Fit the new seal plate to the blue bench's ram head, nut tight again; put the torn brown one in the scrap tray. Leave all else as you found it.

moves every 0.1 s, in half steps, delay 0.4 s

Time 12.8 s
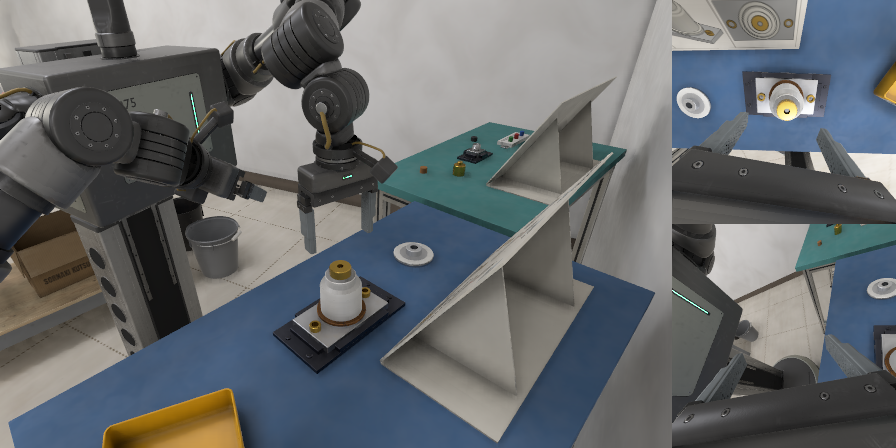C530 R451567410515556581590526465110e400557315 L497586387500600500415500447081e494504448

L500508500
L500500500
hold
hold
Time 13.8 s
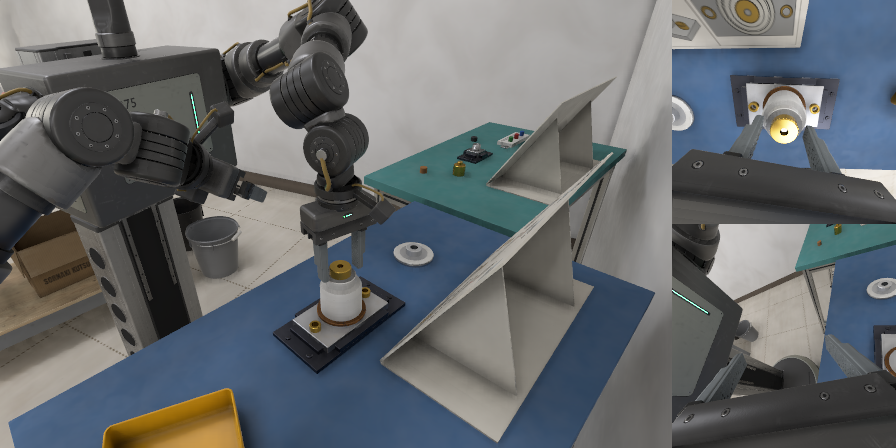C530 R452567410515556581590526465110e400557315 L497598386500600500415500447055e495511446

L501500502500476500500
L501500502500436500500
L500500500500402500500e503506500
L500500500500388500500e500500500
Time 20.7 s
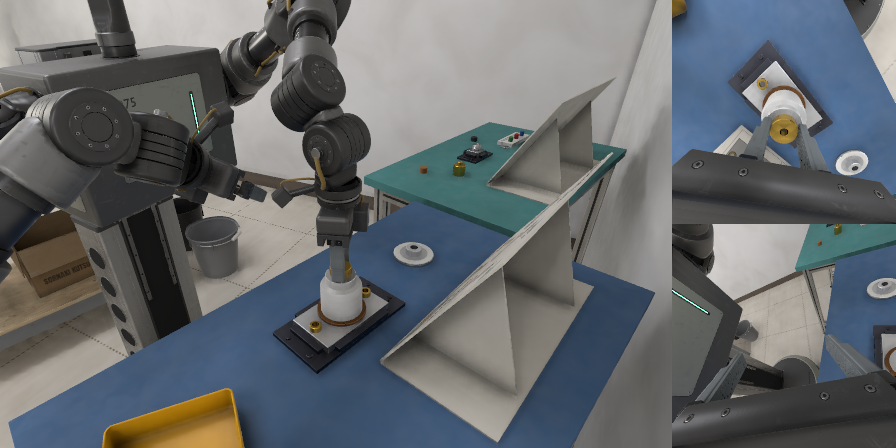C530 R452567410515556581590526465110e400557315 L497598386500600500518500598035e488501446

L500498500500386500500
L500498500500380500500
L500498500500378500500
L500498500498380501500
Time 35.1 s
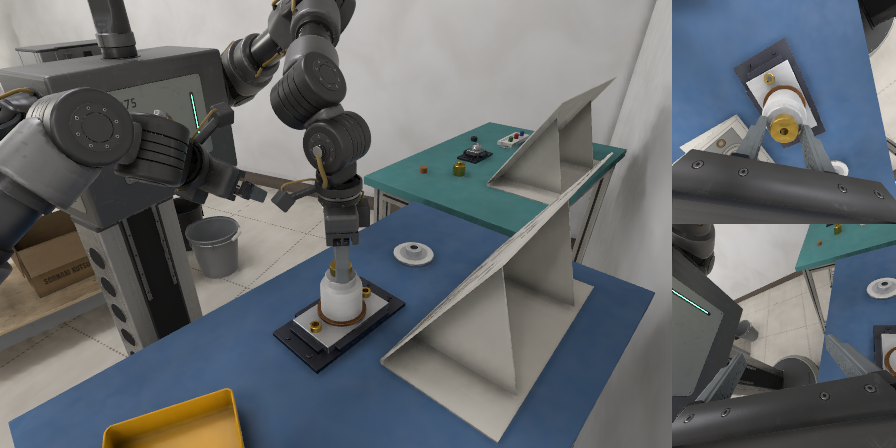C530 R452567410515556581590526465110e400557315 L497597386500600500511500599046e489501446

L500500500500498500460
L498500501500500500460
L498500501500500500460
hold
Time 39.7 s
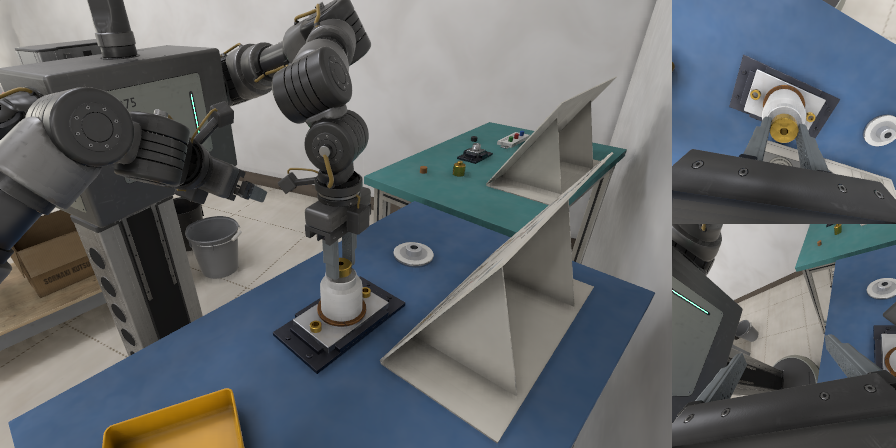C530 R452567410515556581590526465110e400557315 L497596386500600500559500581035e497514446

L498498501500570500500
L501500502500604500500
L500500500500618500500e484472499
L500500500500620500500
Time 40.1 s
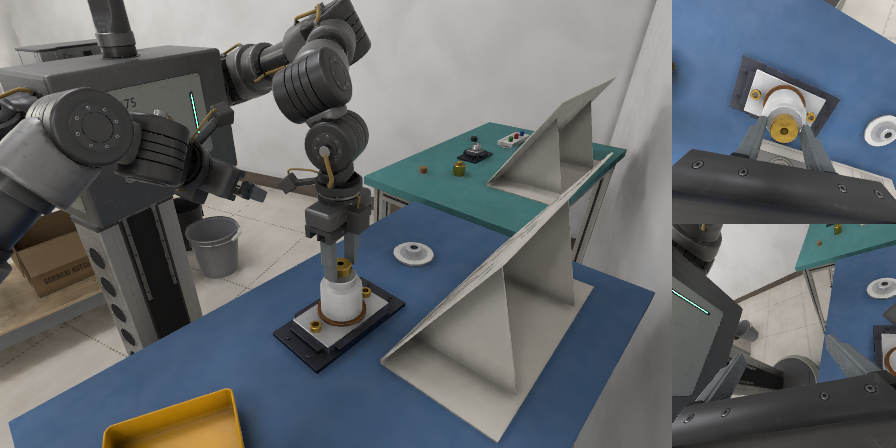C530 R452567410515556581590526465110e400557315 L497597386500600500560500580046e497513446

L500498500500622500500
L498500501500620500500
L500500500500622500500
L501500502500622500500
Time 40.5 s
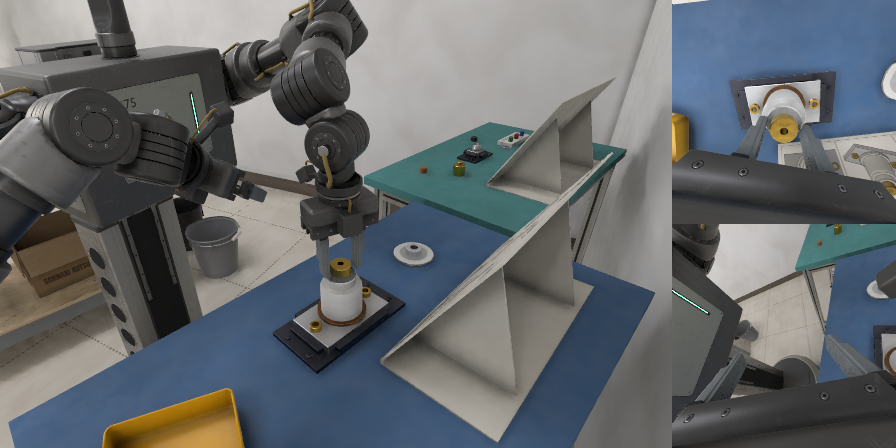C530 R452567410515556581590526465110e400557315 L497597386500600500597500523046e494508447

L501498502499620498500e493486501
L498500501500620500500e498496501
L500500500500620500500e500498500
L500500500500620500500e500500500
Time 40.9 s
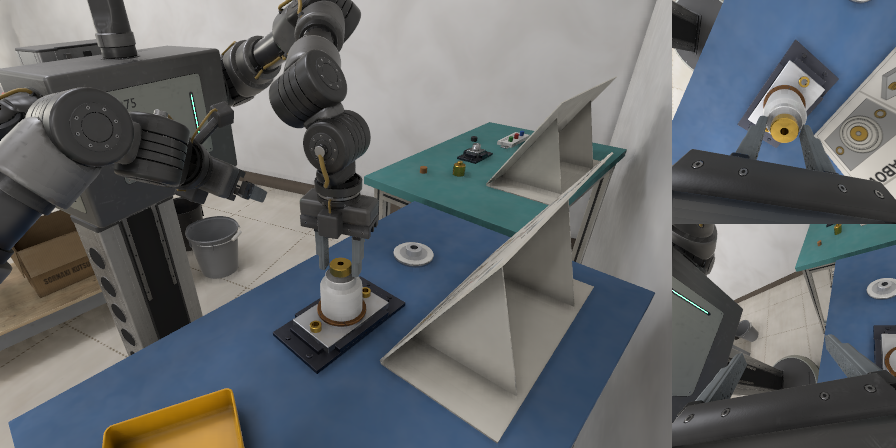C530 R452567410515556581590526465110e400557315 L497596386500600500582500443046e491504446

L500498500500620500500e501500502
L500500500500620500500e503504500
L500500500500620500500e501500502
L500500500500620500500e498498501
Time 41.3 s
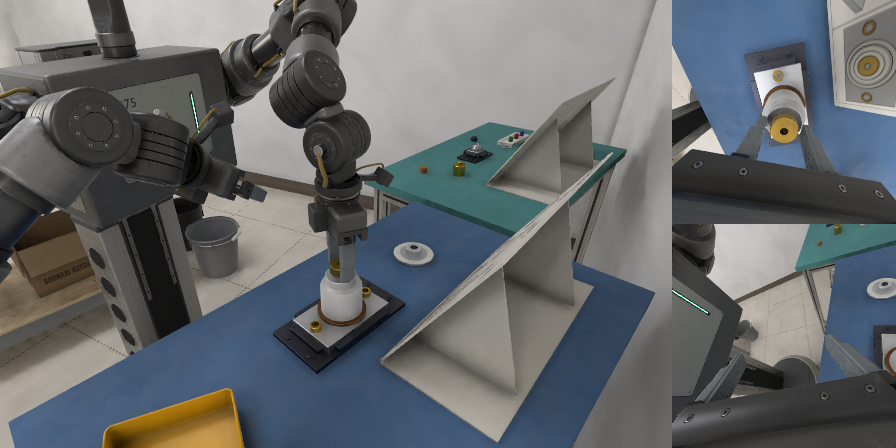C530 R452567410515556581590526465110e400557315 L497596386500600500513500401046e491503446

L500500500500622500500e498498501
L500500500500622500500e501500502
L500500500500622500500e501500502
L500500500500622500500e500498503
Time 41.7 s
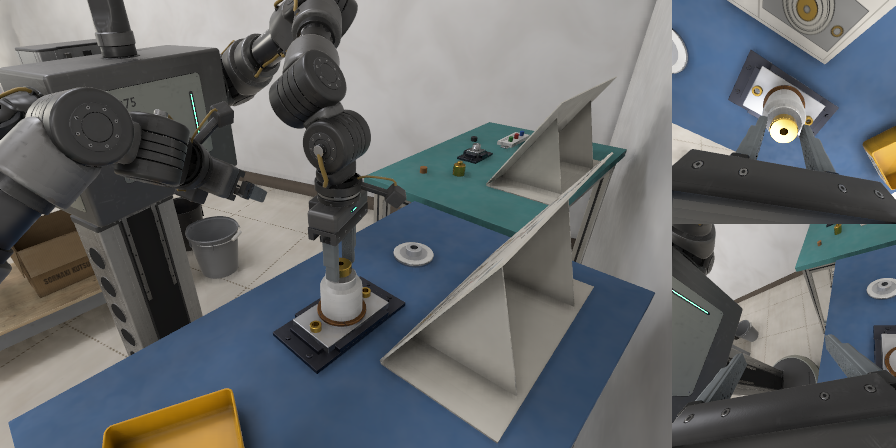C530 R452567410515556581590526465110e400557315 L497596386500600500436500423046e491503446

L501500502500620500500e498498501
L500498500500620500500e501500502
L500498500500620500500e501500502
L500500500500622500500e503502500
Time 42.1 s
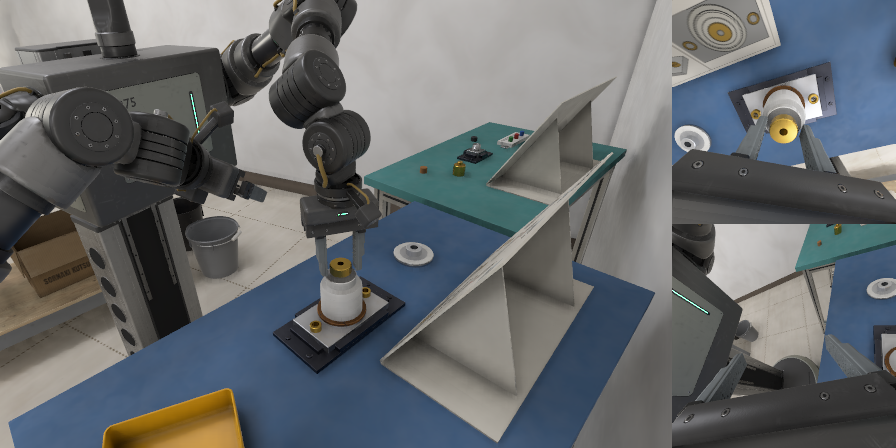C530 R452567410515556581590526465110e400557315 L497597386500600500400500496046e491503446

L500500500500620500500e500500500
L498500501500620500500
L498500501500622500500
L498500501500596500500
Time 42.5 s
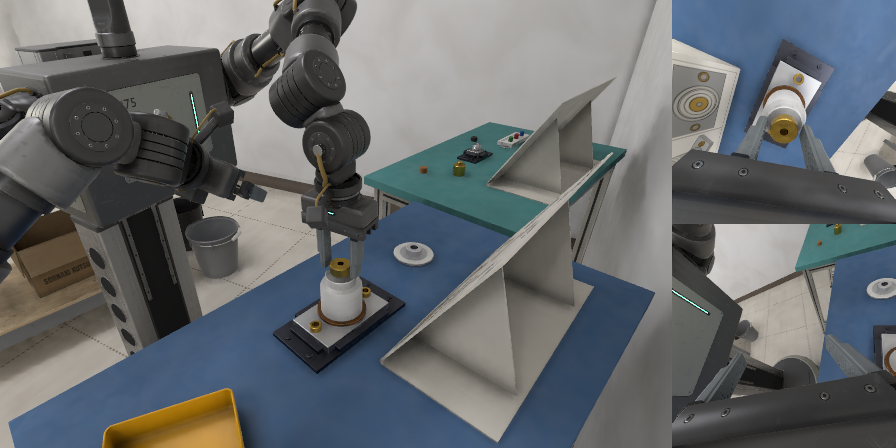C530 R452567410515556581590526465110e400557315 L497596386500600500430500571046e491503446

L500498500500552500500
hold
hold
hold
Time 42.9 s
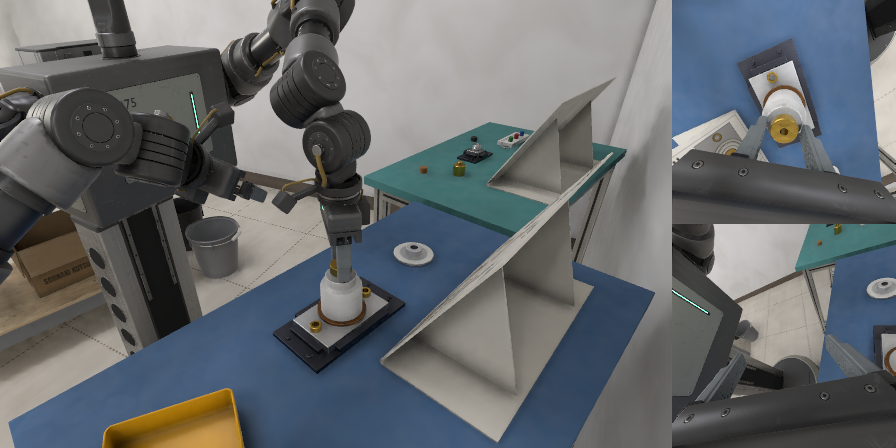C530 R452567410515556581590526465110e400557315 L497597386500600500505500600046e488500446

L500500500500500500460
L498500501500500500460
L498500501500500500460
L500500500500500500460
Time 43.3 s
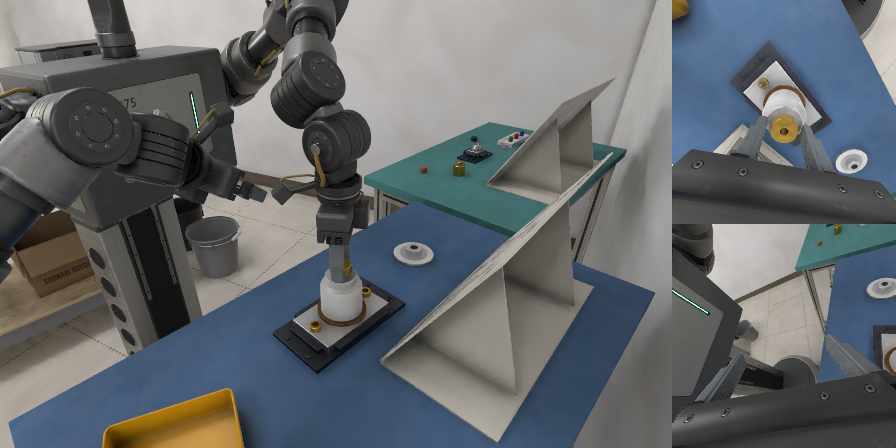C530 R452567410515556581590526465110e400557315 L497596386500600500518500598046e488500446

L500500500500500500490
L500500500500500500490
L500500500500492500490
L500500500500454500500
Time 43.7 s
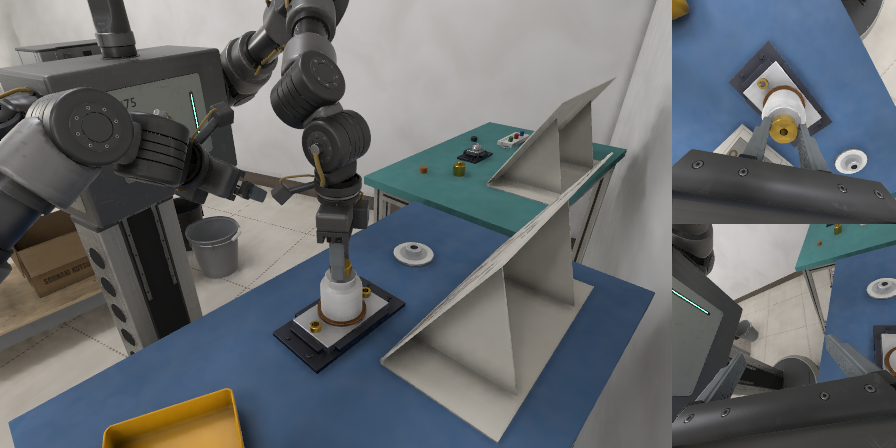C530 R452567410515556581590526465110e400557315 L497596386500600500518500598035e488500446

L500500500500410500500
L500500500500386500500
L500500500500378500500
L500500500500380500500
L500500500500378500500
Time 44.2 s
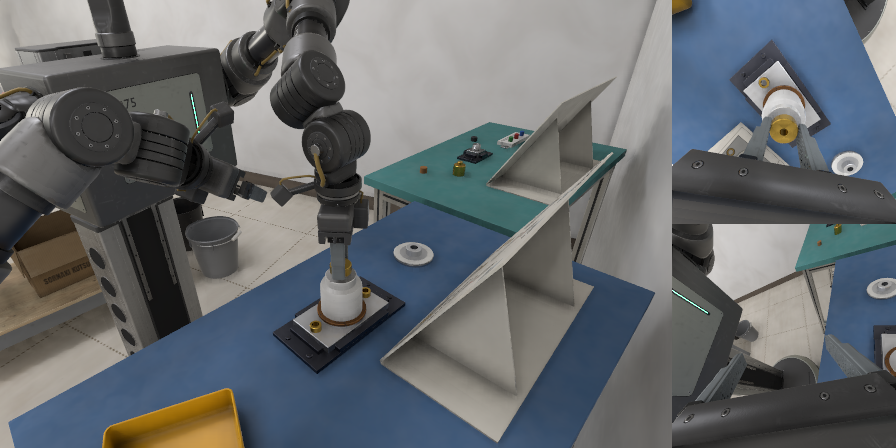C530 R452567410515556581590526465110e400557315 L497596386500600500499500600035e489501446

L500500500500378500500
L500500500500378500500
L500500500500380500500e511518501
L500500500500380500500
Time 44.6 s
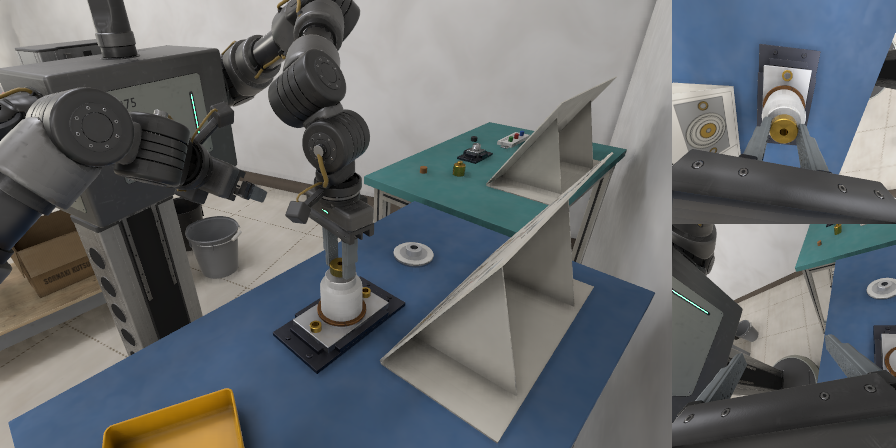C530 R452567410515556581590526465110e400557315 L497596386500600500426500567035e493507446

L500500500500380500500e501502502
L500500500500380500500e500498503
L500500500500380500500e497492502
L500500500500378500500e501500502
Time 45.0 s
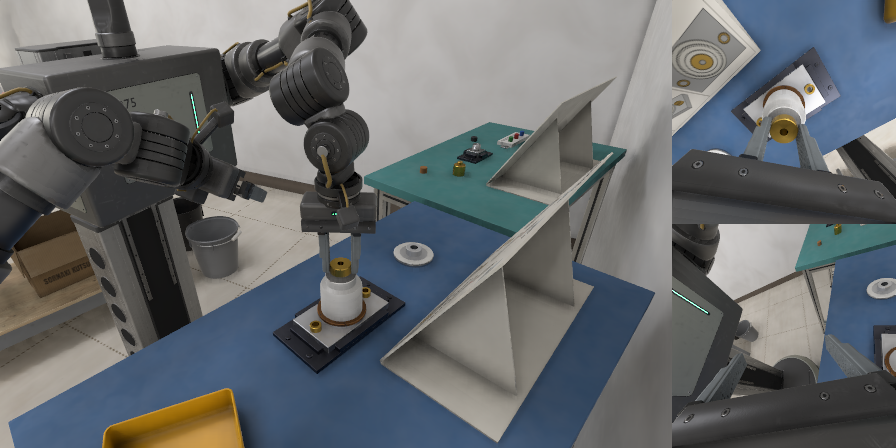C530 R452567410515556581590526465110e400557315 L497596386500600500401500490035e496511446

L498500501500378500500e501500502
L500500500500380500500e501502502
L500500500500380500500e500500500
L500500500500378500500e500500500
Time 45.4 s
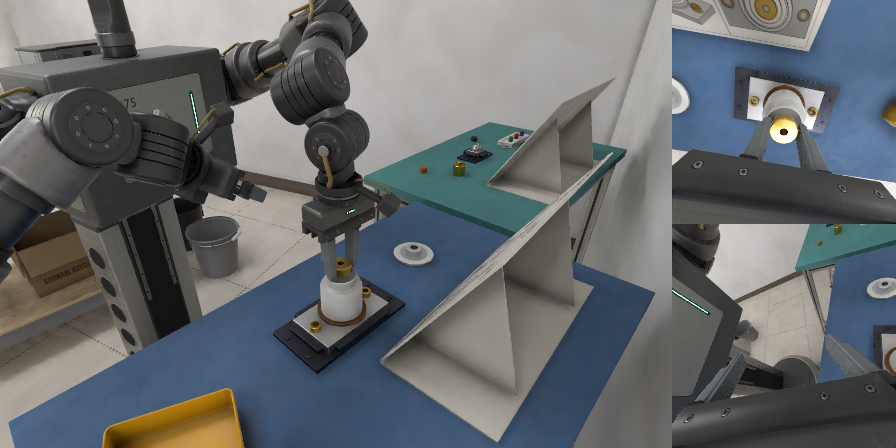C530 R452567410515556581590526465110e400557315 L497596386500600500440500420035e496511446

L500500500500378500500e500500500
L500500500500380500500e500500500
L500500500500380500500e499498498
L500500500500378500500e500500500
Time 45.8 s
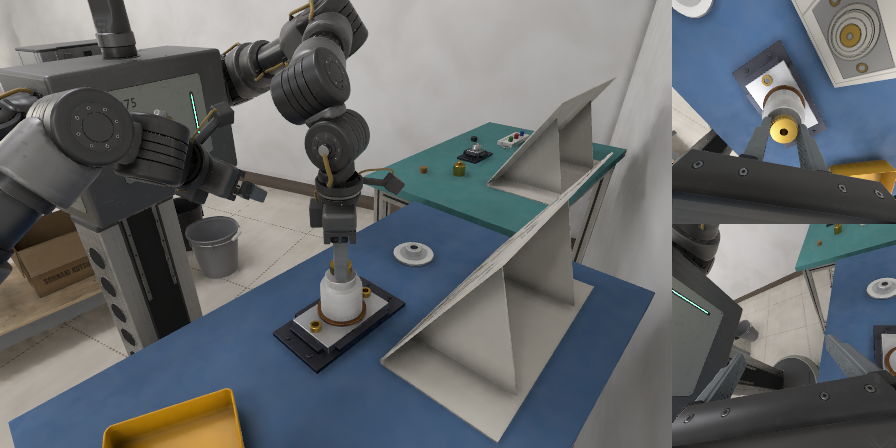C530 R452567410515556581590526465110e400557315 L497596386500600500519500402035e496511447

L500500500500378500500e501500502
L500500500500378500500e499500498
L500500500500380500500e500502497
L500500500500378500500e500504497
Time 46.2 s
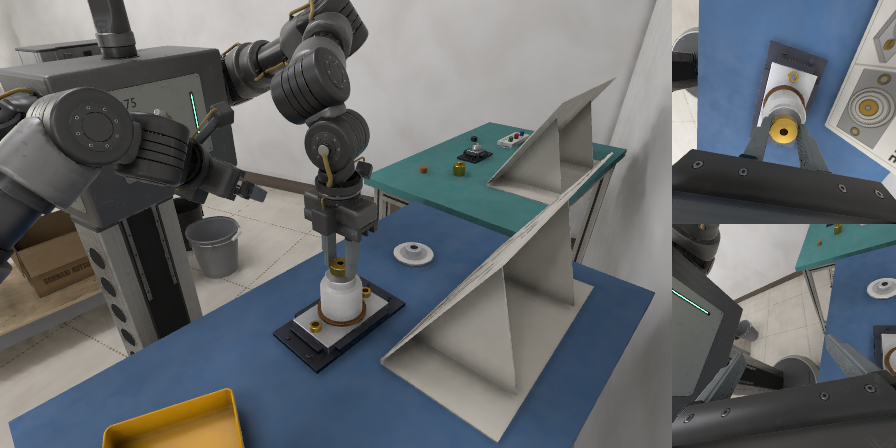C530 R452567410515556581590526465110e400557315 L497596386500600500585500448035e496511447

L502500499500378500500
L502500499500386500500
L502500499500426500500
L502500499500468500500
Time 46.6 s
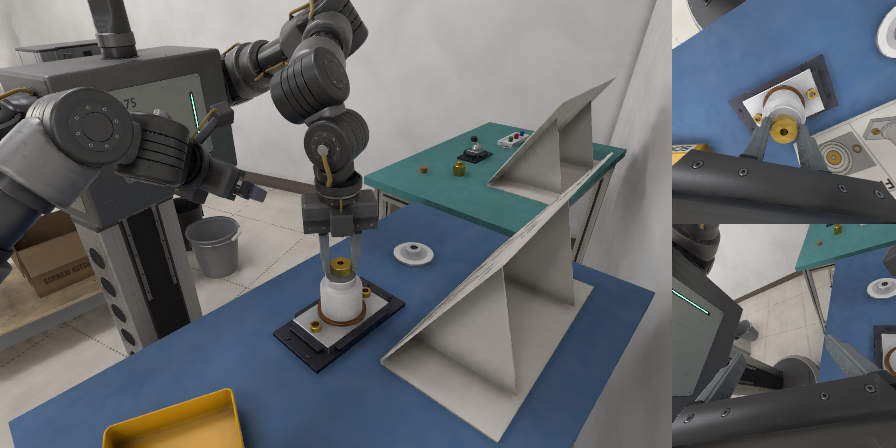C530 R452567410515556581590526465110e400557315 L497596386500600500596500528035e496511447

hold
hold
L502500499500500500511
hold
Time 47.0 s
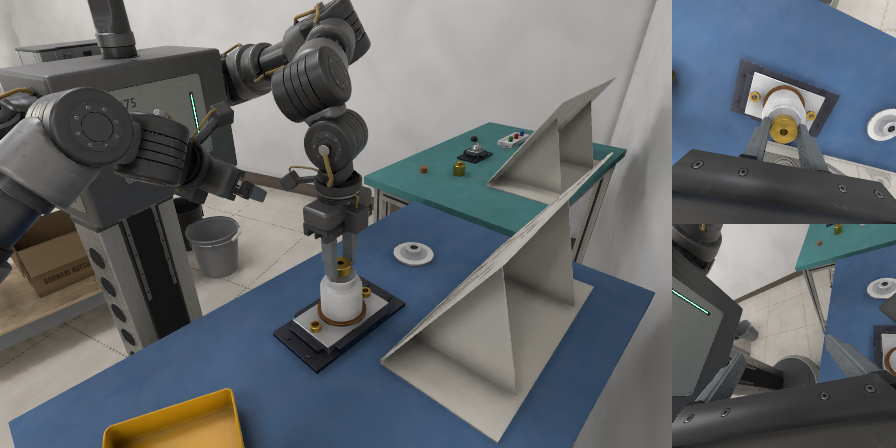C530 R452567410515556581590526465110e400557315 L497596386500600500560500580035e497514446

hold
hold
L498498501500508500500
L498498501500548500500e493482501
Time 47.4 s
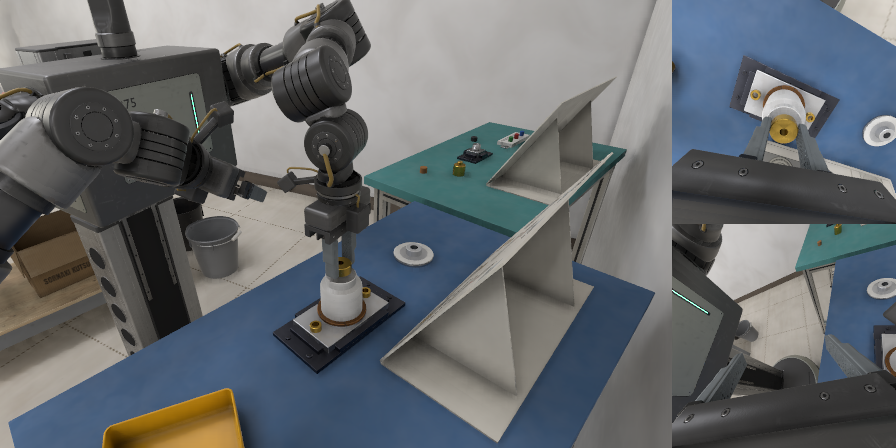C530 R452567410515556581590526465110e400557315 L497596386500600500559500581045e497515446

L498498501500590500500
L500500500500614500500
L500500500500620500500
L501500502500620500500e484468502
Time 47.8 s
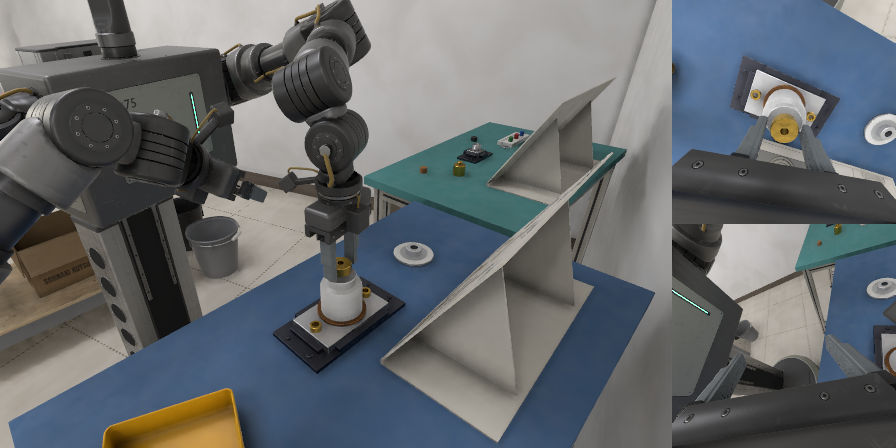C530 R452567410515556581590526465110e400557315 L497596386500600500568500573046e497513446

L501500502500622500500
L500500500500622500500
L499500498500622500500
L500498500500620500500
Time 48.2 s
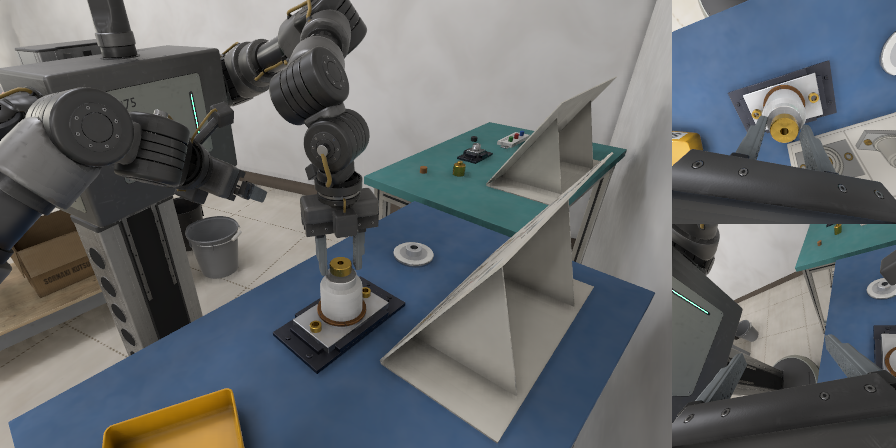C530 R452567410515556581590526465110e400557315 L497596386500600500600500502046e494508447

L501498502500620500500e497492502
L501498502500620500500e502500503
L500500500500620500500e504504502
L500500500500622500500
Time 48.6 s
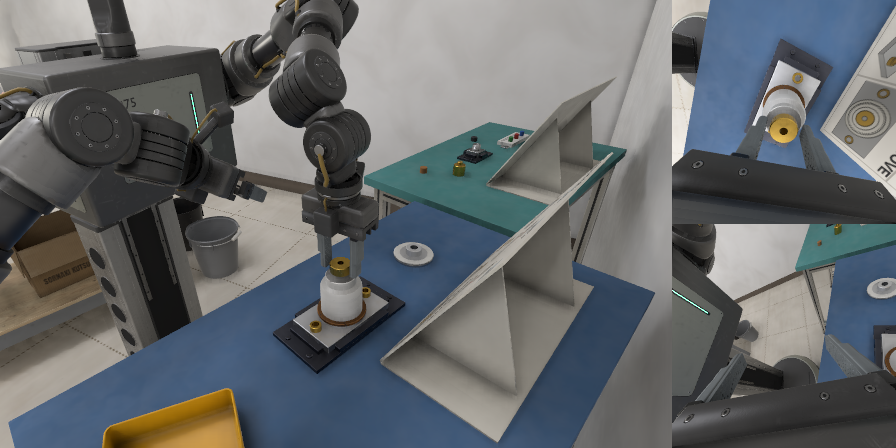C530 R452567410515556581590526465110e400557315 L497596386500600500568500427046e491503446

L499500498500620500500e498498501
L500500500500620500500e504504502
L498500501498622501500
L501500502500622500500e501500502
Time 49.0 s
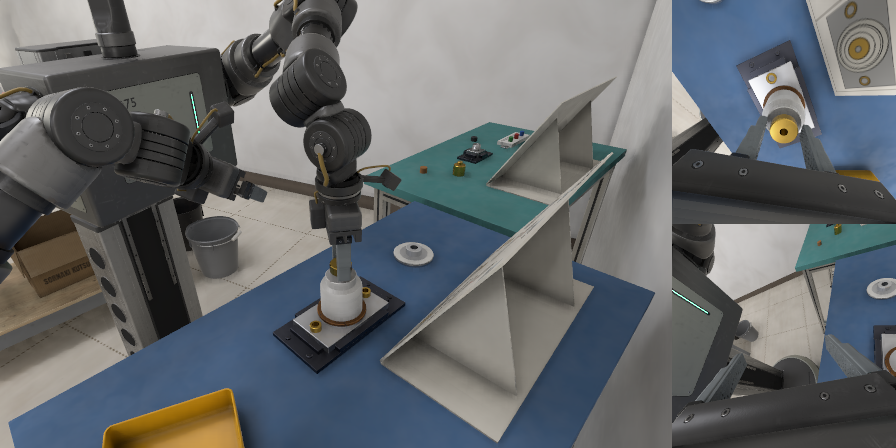C530 R452567410515556581590526465110e400557315 L497596386500600500492500400046e490503446

L501500502500620500500e503504500
L500500500500622500500e503504500
L500500500500620500500e501500502
L500500500500620500500e500500500
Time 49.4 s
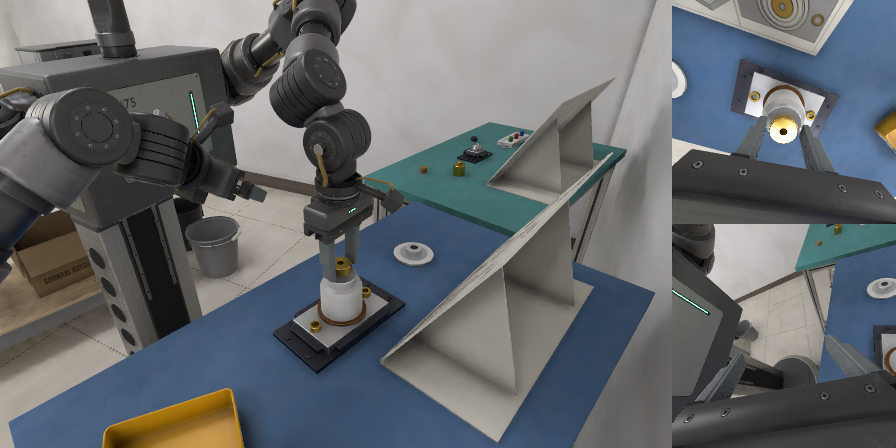C530 R452567410515556581590526465110e400557315 L497596386500600500421500438046e490502446

L500500500500620500500e498498501
L500498500500620500500e498498501
L498500501500622500500e501500502
L500500500500622500500e500498500
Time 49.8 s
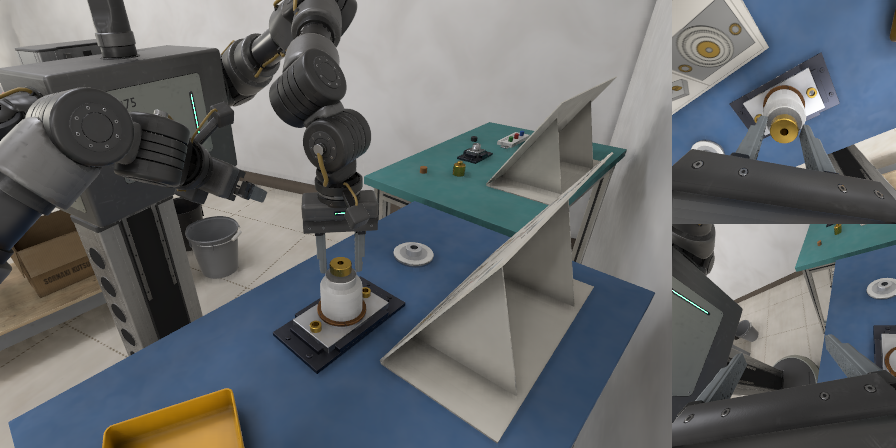C530 R452567410515556581590526465110e400557315 L497596386500600500401500517046e491503446

L500500500500620500500e497496500
L500500500500620500500
L498500501500614500500
L498498501500576500500
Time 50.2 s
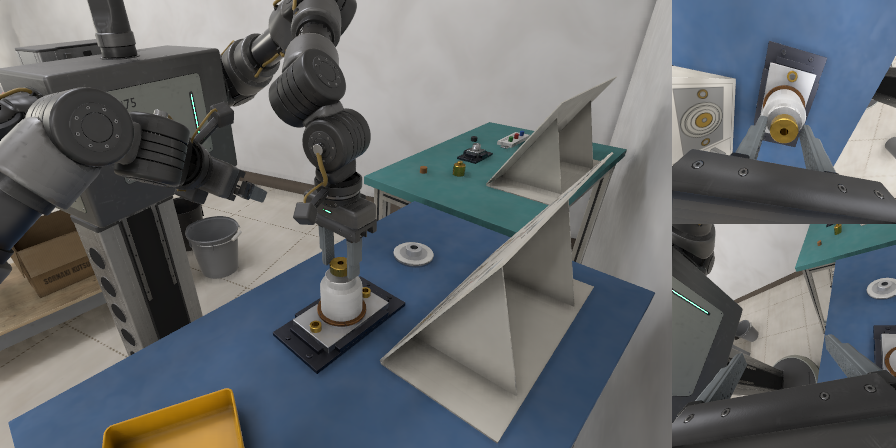C530 R452567410515556581590526465110e400557315 L497596386500600500446500584046e491503446

L500498500
hold
hold
hold
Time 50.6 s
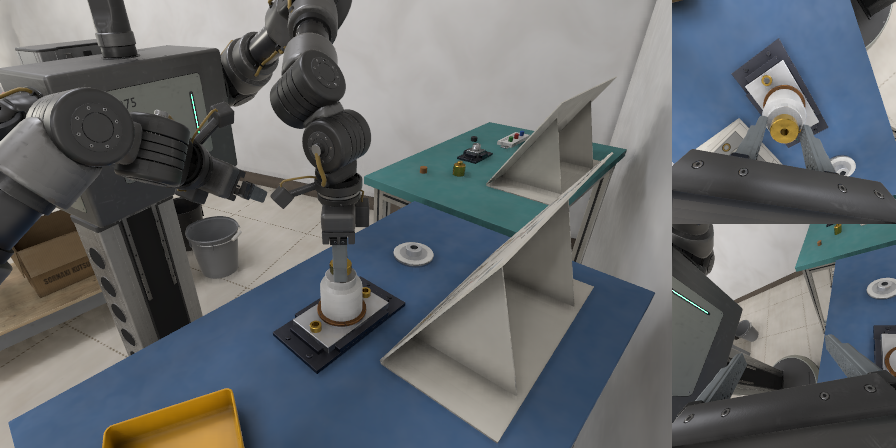C530 R452567410515556581590526465110e400557315 L497596386500600500516500599046e488500446

L498500501500500500460
L498500501500500500460
L500500500500500500460
L500500500500500500464
hold
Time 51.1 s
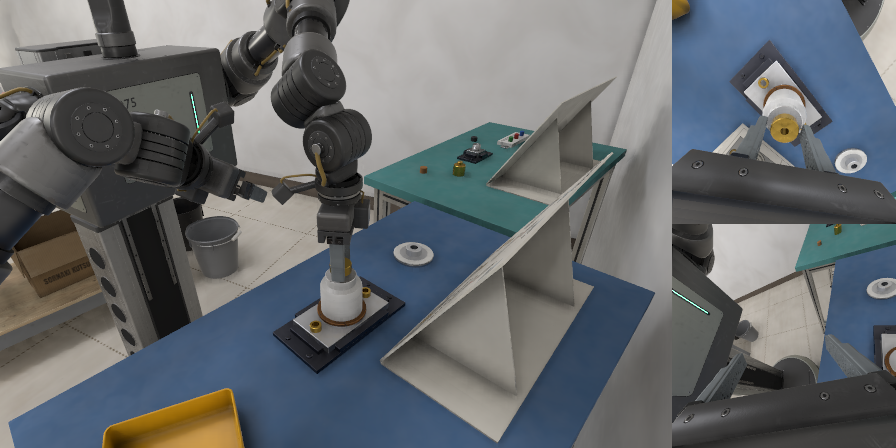C530 R452567410515556581590526465110e400557315 L497596386500600500518500598046e488500446

hold
L500500500500476500500
L500500500500432500500
L500500500500396500500
L500500500500382500500
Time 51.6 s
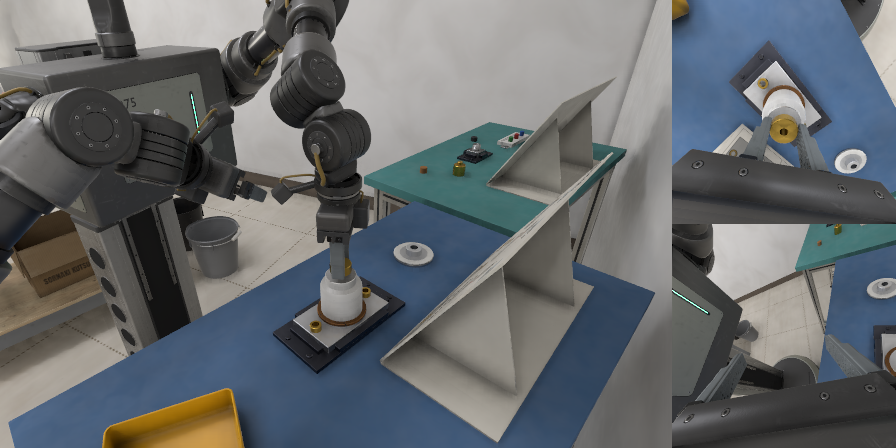C530 R452567410515556581590526465110e400557315 L497596386500600500518500598035e488500446

L500500500500380500500
L500498500500380500500
L500498500500380500500
L500498500500378500500
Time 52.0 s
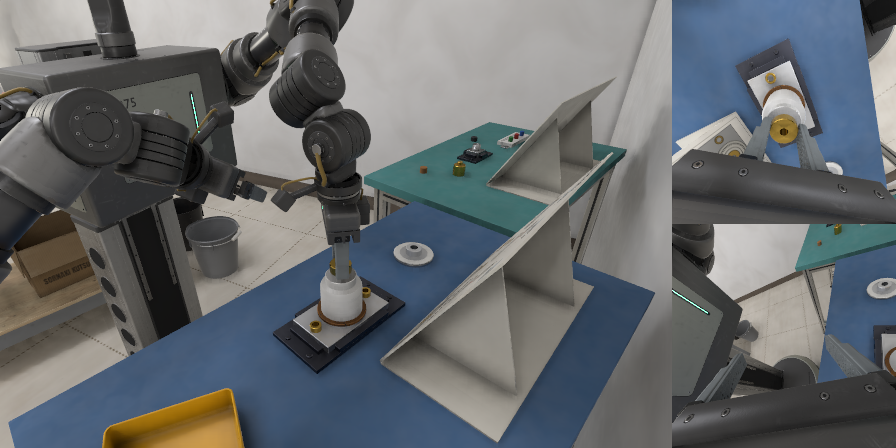C530 R452567410515556581590526465110e400557315 L497596386500600500469500595035e491503446

L500498500500378500500
L500498500500380500500e508516501
L500498500500380500500e502502503
L500498500500380500500e498496501
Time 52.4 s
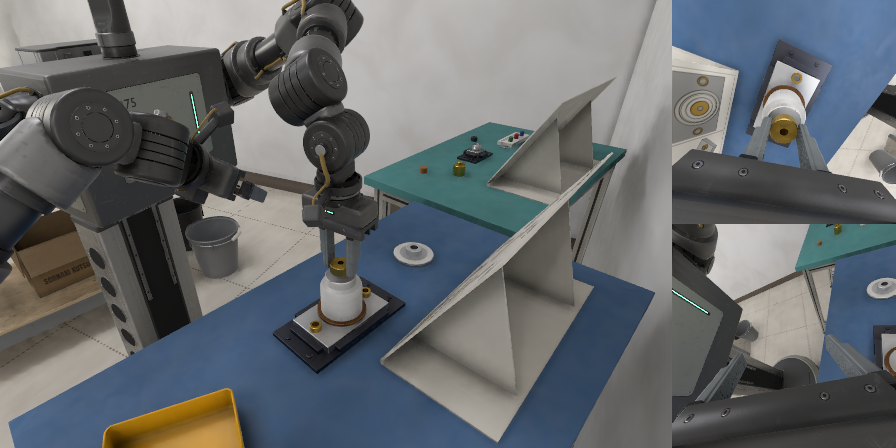C530 R452567410515556581590526465110e400557315 L497596386500600500409500542035e495509446

L500498500500380500500e500498500
L500498500500380500500e499498498
L500498500500380500500e500498500
L500498500500380500500e500500500
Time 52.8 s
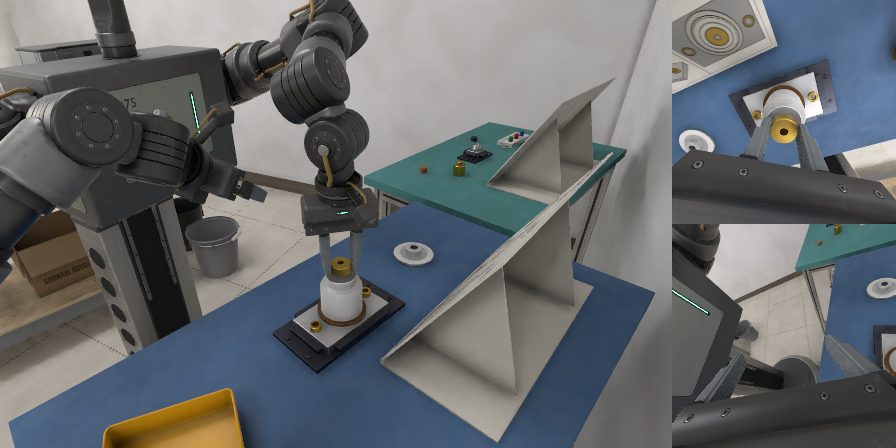C530 R452567410515556581590526465110e400557315 L497596386500600500408500461035e496511446

L500498500500380500500e498496501
L500498500500380500500e500500500
L500498500500380500500e500500500
L500498500500380500500e499498498
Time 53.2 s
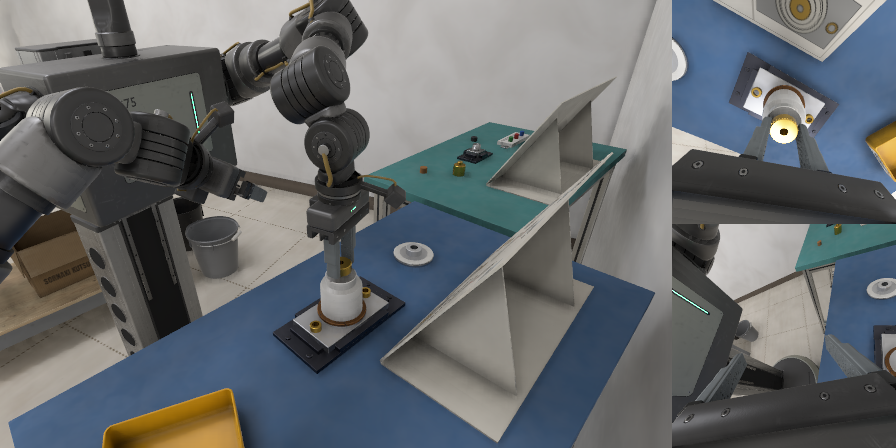C530 R452567410515556581590526465110e400557315 L497596386500600500466500406035e496511446

L500496500500380500500e497494500
L500496500500380500500e500500500
L500494500500380500500e499500498
L500494500500380500500e496496498
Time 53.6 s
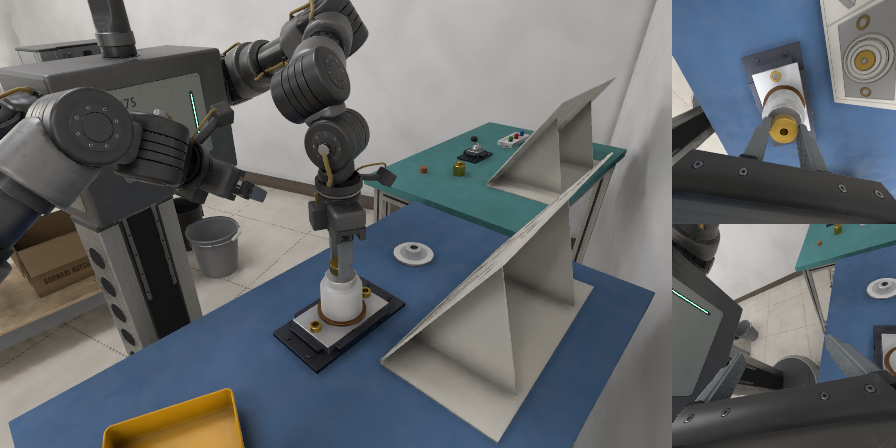C530 R452567410515556581590526465110e400557315 L497596386500600500547500412035e496511447

L500494500500404500500
L500496500500448500500
Le499498498
L500500500500498500500
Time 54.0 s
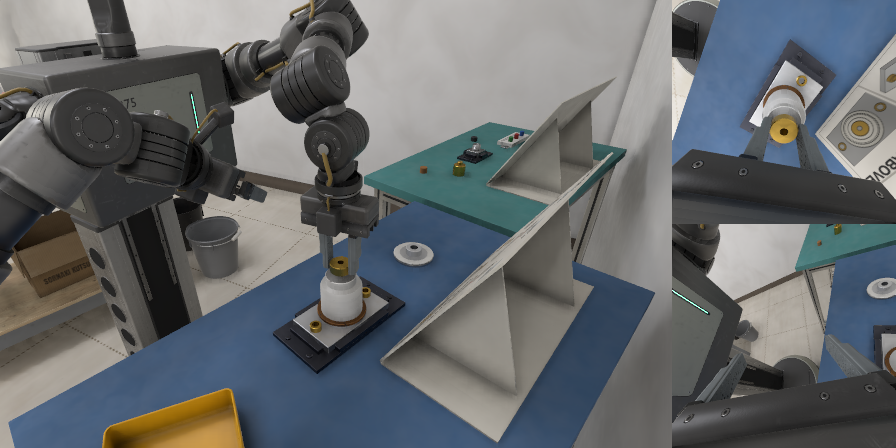C530 R452567410515556581590526465110e400557315 L497596386500600500597500474035e496510447

hold
hold
hold
hold
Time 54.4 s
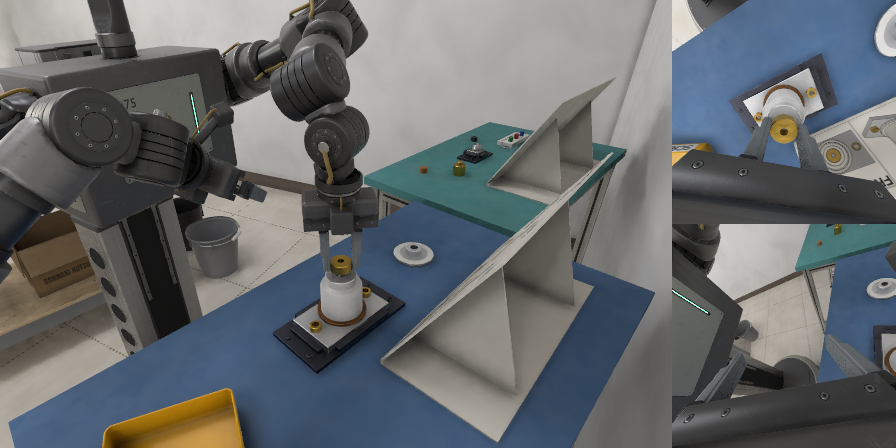C530 R452567410515556581590526465110e400557315 L497595386500600500600500507035e496510447

L500486500
L500472500
L498464501
L498468501e488472504
L500480500e490478503
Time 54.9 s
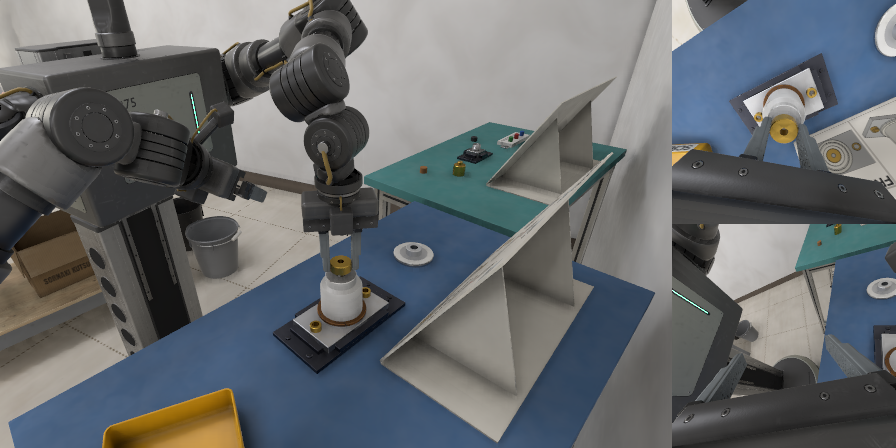C530 R452567410515556581590526465110e400557315 L497595386500600500600500507035e496510447

hold
hold
L500500500
hold
